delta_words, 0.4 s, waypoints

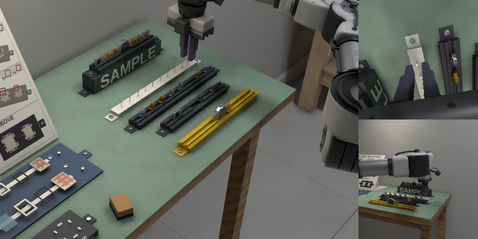R 76 824 1287, 0 100 1, 78 0 -62, 14. Camera 1688, 4 63 78, 100 -7 0

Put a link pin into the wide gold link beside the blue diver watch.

R left 1 down 14
